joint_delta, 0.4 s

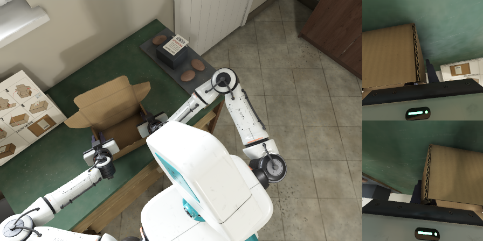R joints 102 11 -119 111 42 -76 116, 538 -21 29, 75 -1 -66, 1 100 0, 10. L joints 99 51 -122 126 24 -64 99, 543 209 30, 77 -1 -64, 2 100 0, 22. Torso joints 207. Base. Camera 52 79 1052, 33 -21 -92, -51 -86 1

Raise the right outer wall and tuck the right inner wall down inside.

R478470460488440476539499 L464482490490436475527500 B500500500
